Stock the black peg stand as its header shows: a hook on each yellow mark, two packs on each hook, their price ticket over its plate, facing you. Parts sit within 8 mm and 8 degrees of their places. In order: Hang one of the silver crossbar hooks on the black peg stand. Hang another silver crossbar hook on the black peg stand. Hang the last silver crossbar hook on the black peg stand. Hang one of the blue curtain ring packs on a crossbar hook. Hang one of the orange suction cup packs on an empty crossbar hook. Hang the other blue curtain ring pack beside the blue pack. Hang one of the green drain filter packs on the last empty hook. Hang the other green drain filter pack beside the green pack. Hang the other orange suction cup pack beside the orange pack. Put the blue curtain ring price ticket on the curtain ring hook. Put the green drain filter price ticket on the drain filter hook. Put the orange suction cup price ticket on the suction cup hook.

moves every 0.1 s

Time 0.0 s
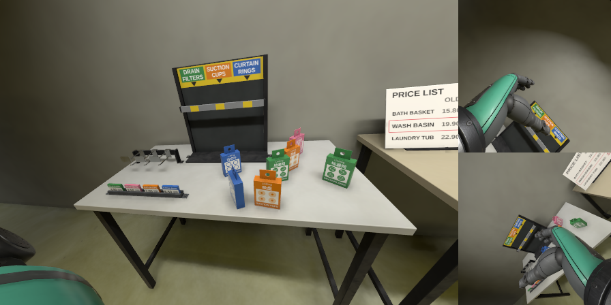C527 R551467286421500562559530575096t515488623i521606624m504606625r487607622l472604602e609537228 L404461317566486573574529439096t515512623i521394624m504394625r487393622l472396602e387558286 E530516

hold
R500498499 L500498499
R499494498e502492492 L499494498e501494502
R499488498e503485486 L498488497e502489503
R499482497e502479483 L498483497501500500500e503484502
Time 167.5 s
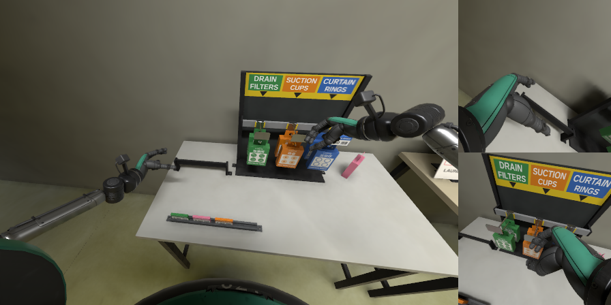C544 R564580345450586510517498599024t515527625i524566626m506566625r490541566l479539559e620564242 L435616364577538552556500417096t515512623i524395625m506393625r490460566l479461559e380569246 E506543

R452533490500499500500e489520506
R452533490
R453532490500499500500
R453533489
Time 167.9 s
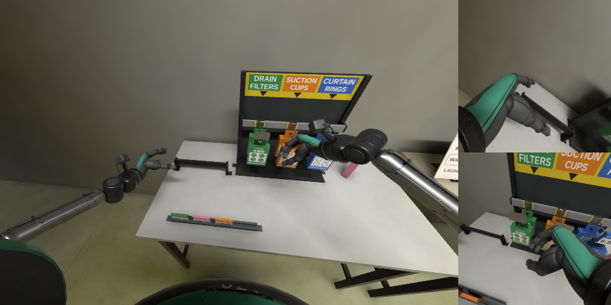C544 R545593341450586509515498599024t515527625i524566626m506566625r490541566l479539559e614573245 L435616364577538552556500417096t515512623i524395625m506393625r490460566l479461559e380569246 E506543

R453532489500499499500
R452532488
R452531488
R453532488
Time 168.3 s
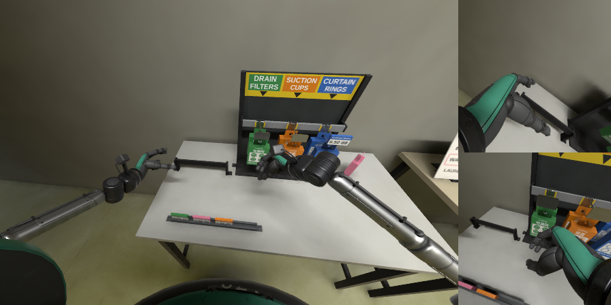C544 R525606337451587509515498599024t515527625i524566626m506566625r490541566l479539559e604585247 L435616364576538552556500417096t515512623i524395625m506393625r490460566l479461559e380569246 E506543

R453531488500499500500
R452531487
R452530486
R452529486501500500500e467520500
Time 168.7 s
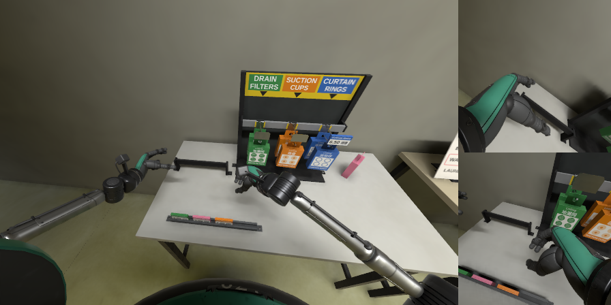C544 R506619332451587508514499599024t515527625i524566626m506566625r490541566l479539559e591595248 L435616364576538552556500417096t515512623i524395625m506393625r490460566l479461559e380569246 E506543

R451528486e466517500
R451528485500499500500
R451528485500499500500
R452528485
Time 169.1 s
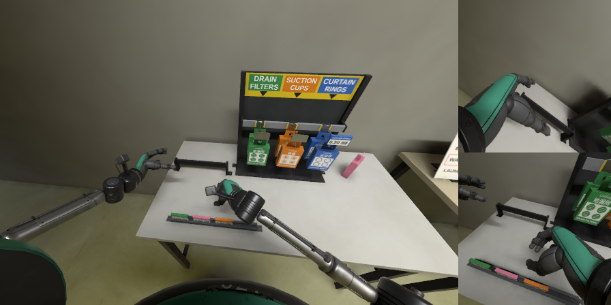C544 R486631326451587508513498599024t515527625i524566626m506566625r490541566l479539559e576601248 L435616364577538552556500417096t515512623i524395625m506393625r490460566l479461559e380569246 E506543

R451527484
R451526484e462508498
R456523486500499499500
R464518488
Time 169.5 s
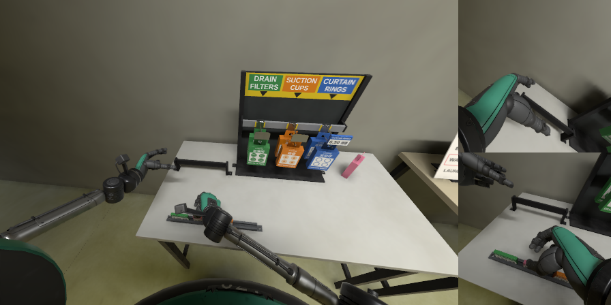C544 R467641320451587507512498599024t515527625i524566626m506566625r490541566l479539559e561605247 L435616364577538552556500417096t515512623i524395625m506393625r490460566l479461559e380569247 E506543

R475513491
R485508494
R493503498
hold
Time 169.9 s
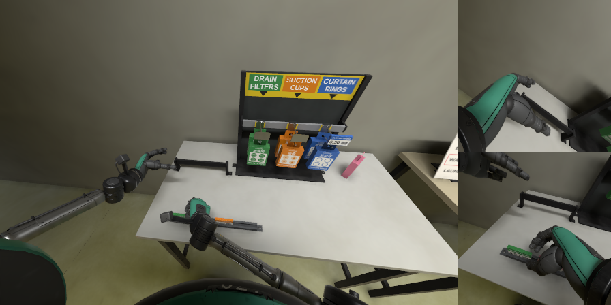C544 R459645317452587507512498599024t515527625i524566626m506566625r490541566l479539559e554605246 L435616364577538552556500417096t515512623i524395625m506393625r490460566l479461559e380569246 E506543

R500500500
hold
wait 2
R493502501501500500500
R485506503501500501500
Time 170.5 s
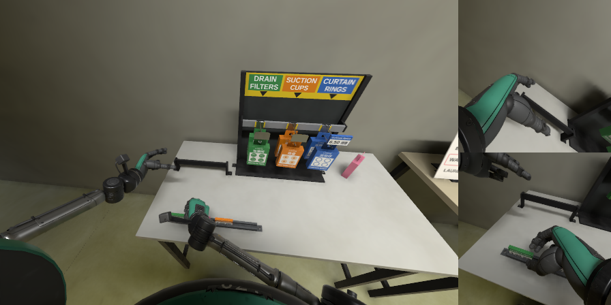C544 R457646318452587508511498599024t515527625i524566626m506566625r490541566l479539559e553605246 L435616364577538552556500417096t515512623i524395625m506393625r490460566l479461559e380569246 E506543

R481510505
R483512507e486495512
R488510506e492495515
R494507504e497496513
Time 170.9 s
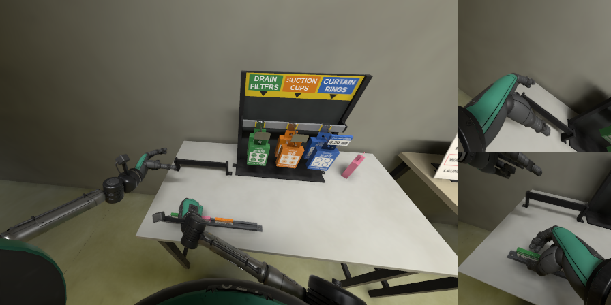C544 R451650320451587508512498599024t515527625i524566626m506566625r490541566l479539559e548604250 L435616364577538552556500417096t515512623i524395625m506393625r490460566l479461559e380569246 E506543

R498504501
hold
hold
hold
hold
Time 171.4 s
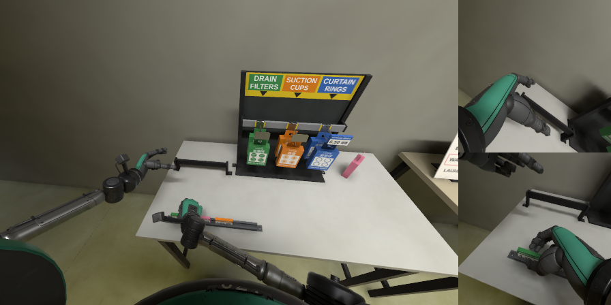C544 R451651320451587508512498599024t515527625i524566626m506566625r490541566l479539559e548603252 L435616364577538552556500417096t515512623i524395625m506393625r490460566l479461559e380569247 E506543

R499498499e501498503
R499497498e502498506
hold
hold
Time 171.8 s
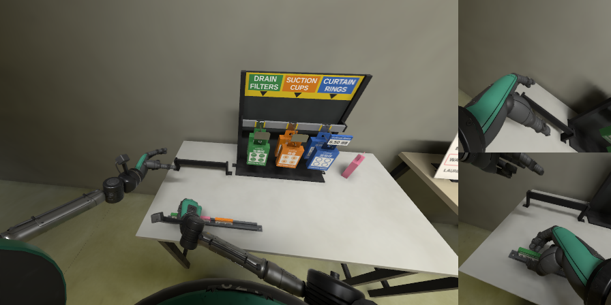C544 R450650320451587508512498599024t515527625i524566626m506566625r490541566l479539559e548603253 L435616364577538552556500417096t515512623i524395625m506393625r490460566l479461559e380569246 E506543

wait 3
Rt500505500i500494500m500495500
hold
Rt499505500i500494500m500495500
Rt499505500i500494500m500495500
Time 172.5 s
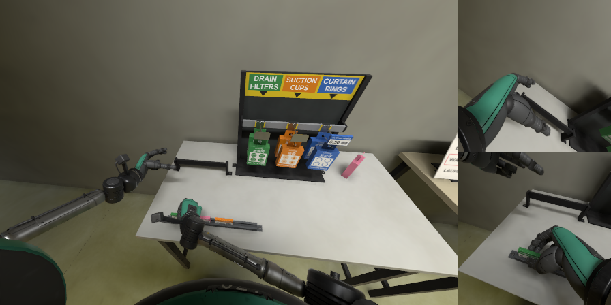C544 R450650320451587508512498599014t515532625i524560626m506561625r490541566l479539559e548603253 L435616364577538552556500417096t515512623i524395625m506393625r490460566l479461559e380569246 E506543

Rt500505500i500494500m500495500
Rt500505500i500494500m500495500
Rm500495500
Rt500503499i499497499m500499499
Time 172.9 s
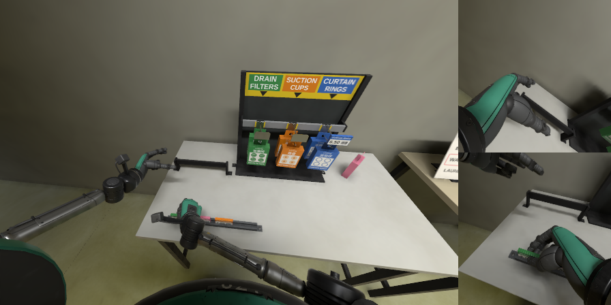C544 R450650320451587508512498599007t515535625i525556626m506557626r490541566l479539559e548603253 L435616364577538552556500417096t515512623i524395625m506393625r490460566l479461559e380569246 E506543

Rt501508497i498495498m500497498r500500499l500500499
Rt502514495i498493497m500495497r500500497l500500497
Rt502517494i498492497m500494497l501500497
Rt502516495r500500497
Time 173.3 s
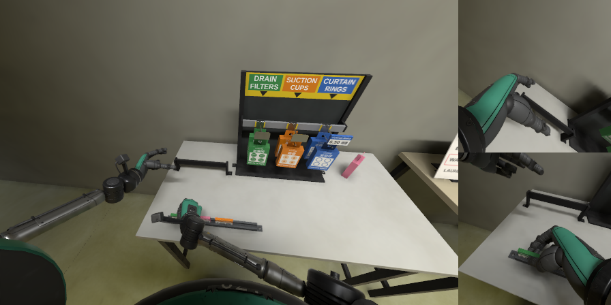C544 R450650320451587508512498599005t515536624i524555626m506556625r490541564l479539557e548603253 L435616364577538552556500417096t515512623i524395625m506393625r490460566l479461559e380569246 E506543

R500496500m499494497r500500497l501501498
R500489500500499500500l500500498
R503479500r500500497l500500498
R507471500r500500497l500500498
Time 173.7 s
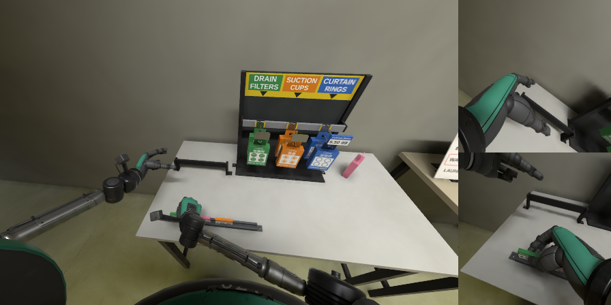C544 R451646320451587508511497599004t515536624i524555626m506556625r491541561l479540555e549603253 L435616364577538552556500417096t515512623i524395625m506393625r490460566l479461559e380569246 E506543

R516464502
R525458504r499501497l500501498e524498506
R533455505e529496508
R535453506e529495508
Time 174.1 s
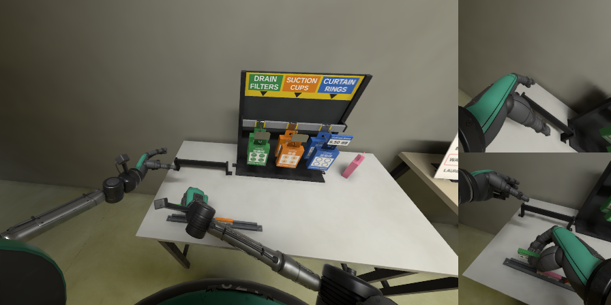C544 R460630321451587508511497599004t515536624i524555626m506556625r490541558l479541552e558602255 L435616364577538552556500417096t515512623i524395625m506393625r490460566l479461559e380569246 E506543

R535452507r500501498l500501499e526494508
R534452508e524492510
R534453509
R534453510
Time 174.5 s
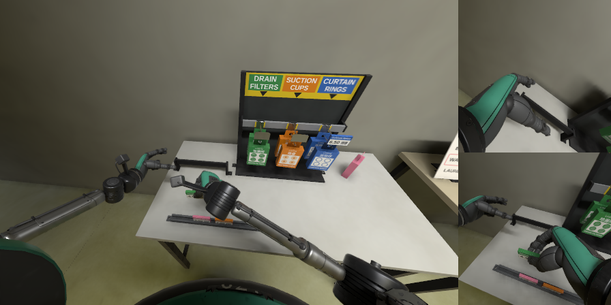C544 R474611324451587508511497599004t515536624i524555626m506556625r490542556l478542551e568599258 L435616364577538552556500417096t515512623i524395625m506393625r490460566l479461559e380569246 E506543

R534453512
R534453514
R534454516e516485518
R534455517
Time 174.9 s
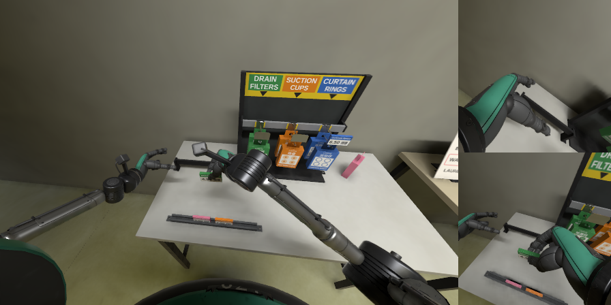C544 R487592329451587508511497599004t515536624i524555626m506556625r490542556l478542551e574595264 L435616364577538552556500417096t515512623i524395625m506393625r490460566l479461559e380569246 E506543

R534456519500500499500
R535457521
R535459524
R536462527
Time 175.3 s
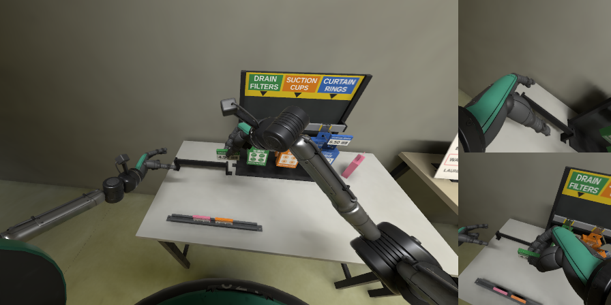C544 R501575337451587508511497599004t515536624i524555626m506556625r490542556l478542551e579588271 L435616364577538552556500417096t515512623i524395625m506393625r490460566l479461559e380569246 E506543

R537466531
R539472534
R540482537501501500500
R541493539
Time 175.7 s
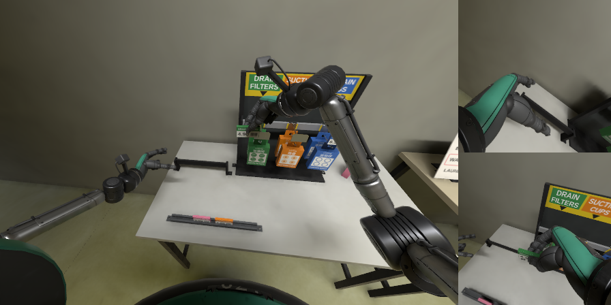C544 R517564350451587508511497599004t515536624i524555626m506556625r490542556l478542551e583580276 L435616364577538552556500417096t515512623i524395625m506393625r490460566l479461559e380569246 E506543

R536503536
R530509529
R520511520
R512508511
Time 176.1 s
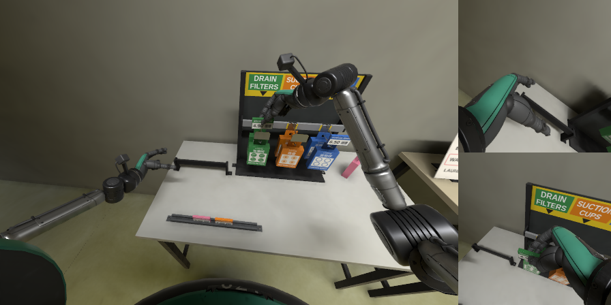C544 R529566362451587508511497599004t515536624i524555626m506556625r490542556l478542551e586578276 L435616364577538552556500417096t515512623i524395625m506393625r490460566l479461559e380569246 E506543

R505504505
hold
hold
Rt501515495r500501500
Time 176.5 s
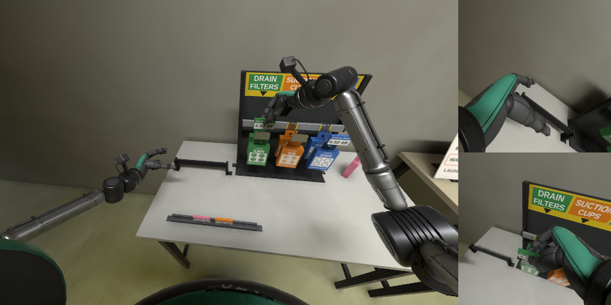C544 R531567364451587509511496599004t515536624i524555626m506556625r490542556l478542551e587578276 L435616364577538552556500417096t515512623i524395625m506393625r490460566l479461559e380569246 E506543

hold
hold
R500506499499501501500
R501512499498502502500
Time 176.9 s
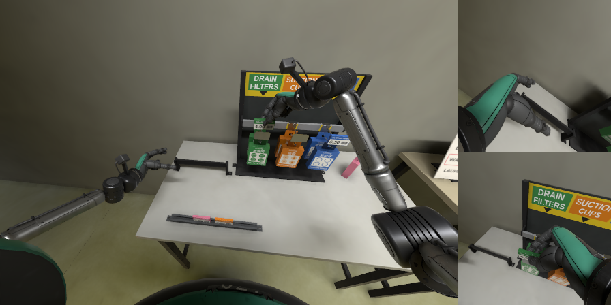C544 R531569363450586508512497599004t514536624i524555626m506556625r490543556l478542551e587579276 L435616364577538552556500417096t515512623i524395625m506393625r490460566l479461559e380569246 E506543

R501515500498502502500
R501513501
R501511502499501501500
R501508503
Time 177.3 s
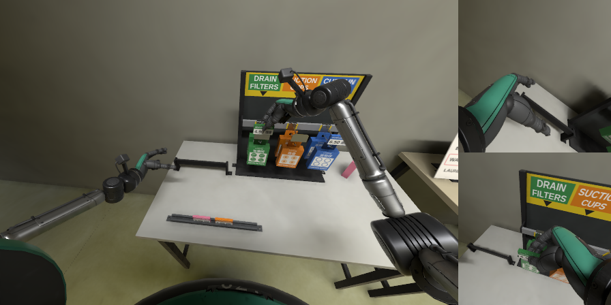C544 R531574364449586508514500599004t514536624i524555626m506556625r490543556l478542551e586581273 L435616364577538552556500417096t515512623i524395625m506393625r490460566l479461559e380569246 E506543

R500508502
R500509500
R500511499
R500511499
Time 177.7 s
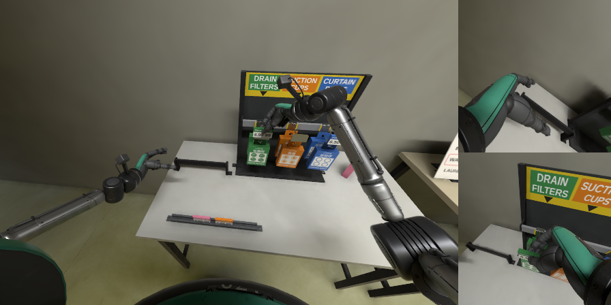C544 R531578364449586508514500599004t514536624i524555626m506556625r490543556l478542551e586582272 L435616364577538552556500417096t515512623i524395625m506393625r490460566l479461559e380569246 E506543

R500510500
R501507500
R501504500
hold
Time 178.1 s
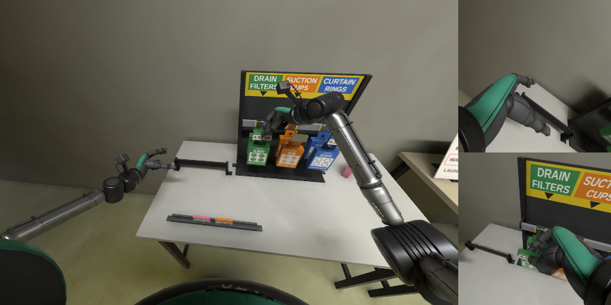C544 R531580364449586508514499599004t514536624i524555626m506556625r490543556l478542551e587584271 L435616364577538552556500417096t515512623i524395625m506393625r490460566l479461559e380569246 E506543

hold
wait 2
Rt501507498i499496499m500497499
Rt500501500i500500501m500499500
Rt500499500i500501500m500501500
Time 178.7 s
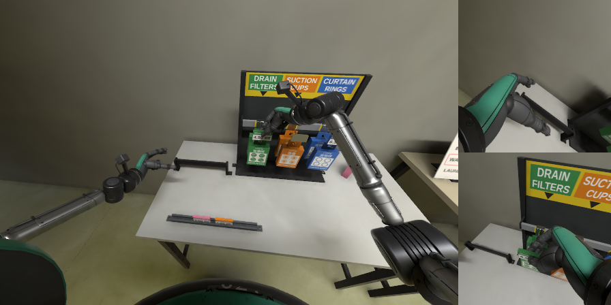C544 R531580364449586508514500599006t515536625i524556627m506557626r490543556l478542551e587584271 L435616364577538552556500417096t515512623i524395625m506393625r490460566l479461559e380569247 E506543

Rt500498500i500501500m500502500
Rt500498500i500504500m500502500
Rt500497500i500503500m500503500
Rt500493500i500509499m500508500r500499502l500499501
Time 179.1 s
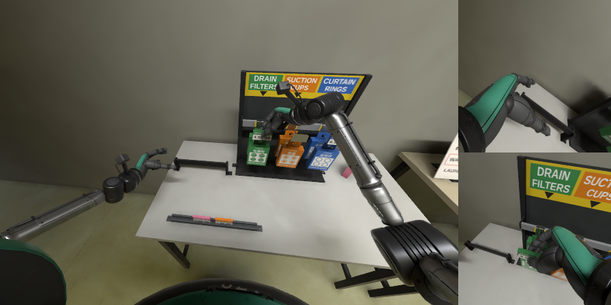C544 R531581364449586508514500599012t514533625i524560627m506560625r490543556l478542551e587584271 L435616364577538552556500417096t515512623i524395625m506393625r490460566l479461559e380569246 E506543

Rt500494500m500506500r500498506l501497503
Ri500506499r500499505l500498505
Rt501499500i500502500r500499503l500499503
Rr500500502l500500502
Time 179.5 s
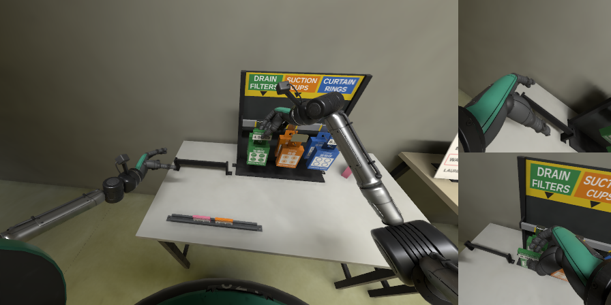C544 R531580364449586508514500599023t515528625i524566626m506565626r490541562l478539556e587584271 L435616364577538552556500417096t515512623i524395625m506393625r490460566l479461559e380569246 E506543

Rr500500502l501500502
R501495500r500500503
R504487499
R504479491r500500502l500500502
R500474478500499499500
